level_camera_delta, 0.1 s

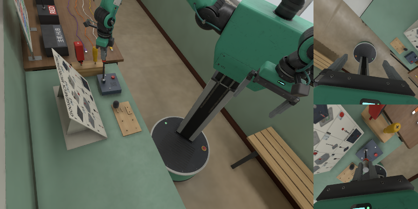R -132 620 788, 0 100 0, 13 0 99, 18. L 396 331 341, 0 100 0, -85 0 52, 110. Base. Camera 866, 19 76 63, 97 -25 0

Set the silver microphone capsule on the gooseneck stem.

R502501500500548500482 L500500500 B500500500
